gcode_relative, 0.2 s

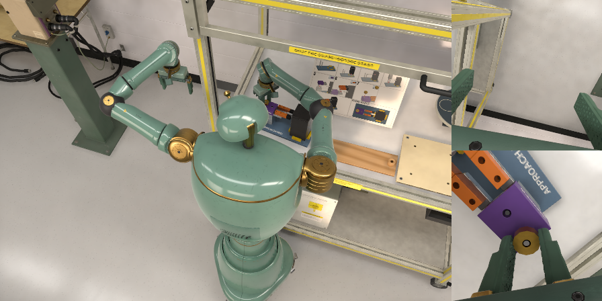R 493 44 134, -1 1 -100, -78 62 1, 26. L 351 397 289, 0 0 -100, 0 100 0, 110. Base. Camera -640 -198 1539, 50 21 -84, 28 -96 -7

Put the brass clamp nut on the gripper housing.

T1 G91 G1 X0.1 Y-0.1 Z1.0 A0.1 B-0.2 C11.3 S37.3
